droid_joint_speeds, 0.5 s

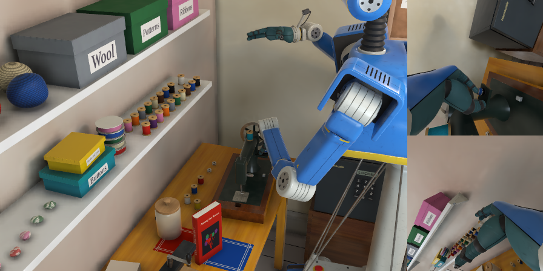R joints -15 52 37 144 89 -40 91, 417 -243 1280, 32 94 7, 94 -31 -11, 96, tips 15 -12 123, 21 106 124, 4 106 125. L joints 25 6 -58 94 35 -55 -55, 392 -199 814, 44 -19 -88, 35 94 -3, 13, tips 16 -26 125, 15 -65 125, 6 -44 74. Torso joints 665. Camera 141 1364 1761, 27 -83 -49, -96 -29 -3

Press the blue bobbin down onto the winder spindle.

[0.00, 0.00, 0.01, 0.00, 0.00, 0.00, 0.00, 0.00, 0.000, 0.000, 0.000, 0.000, 0.000, 0.000, 0.000, 0.000, 0.000, 0.01, 0.00, 0.01, 0.04, -0.01, -0.05, 0.03, 0.85, 0.000, 0.000, 0.000, 0.000, -0.004, 0.002, 0.000, 0.000, 0.000, 0.000]
